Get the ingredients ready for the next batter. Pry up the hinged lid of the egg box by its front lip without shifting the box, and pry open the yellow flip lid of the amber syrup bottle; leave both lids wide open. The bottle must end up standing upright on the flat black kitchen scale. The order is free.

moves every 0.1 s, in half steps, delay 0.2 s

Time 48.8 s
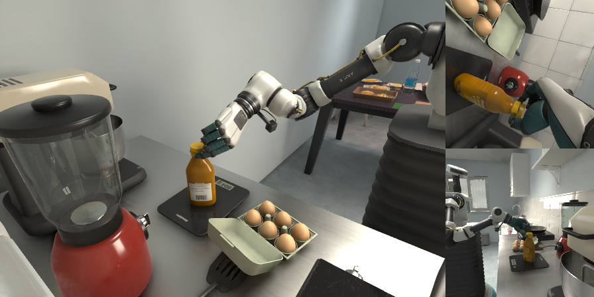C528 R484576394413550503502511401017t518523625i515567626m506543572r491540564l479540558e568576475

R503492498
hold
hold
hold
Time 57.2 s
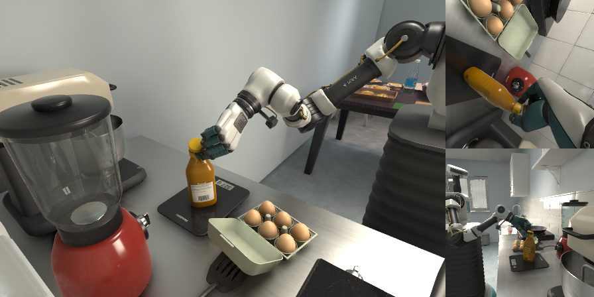C528 R483576393413547514502532405009t518529625i515562626m507544570r490541562l479540556e568581461

Rm500500502l501500501
Rr500500501
hold
R503498501
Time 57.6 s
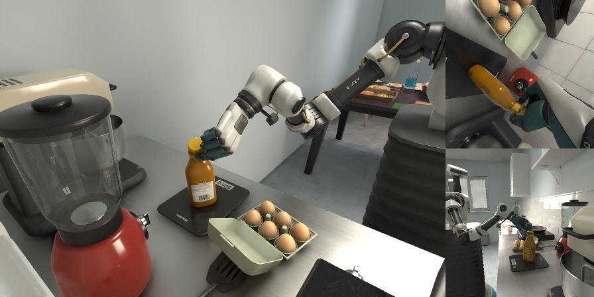C528 R483576393413546518503540409009t517529625i515562626m507544572r490541564l479540558e569583453

Rt498504499
Rt498502499i500500499m500500501r500500501l500500501
Rt498498499i500503499m500500502r500500502
Rt498498499i500504500l500500501
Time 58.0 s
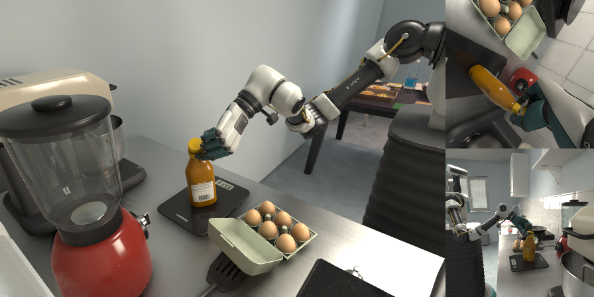C528 R484576393413546518503540409009t517529625i515563626m507544572r490541564l479540558e569583453

Ri500504500
Rt498499499
Rt498496499i500506500
R502496499i501506500
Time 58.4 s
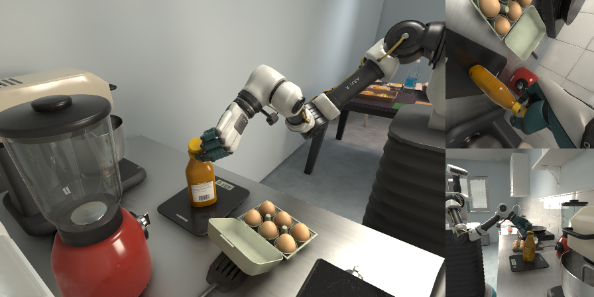C528 R484576393413546518502540409014t516526625i515566625m507544574r490541566l479539559e569583453

R499496498t499494500i500510500
Rt501497500i501509500
R498498497t501495500i501511500
R495500496i501509500
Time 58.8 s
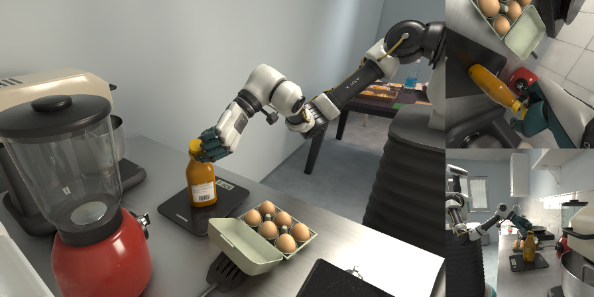C528 R483576393413546518502540409022t514521624i515572625m507544574r490541566l479539559e569583453

R495498491t500495500i501511500
R498494485
R503488482i501507501
R504482484i501504501
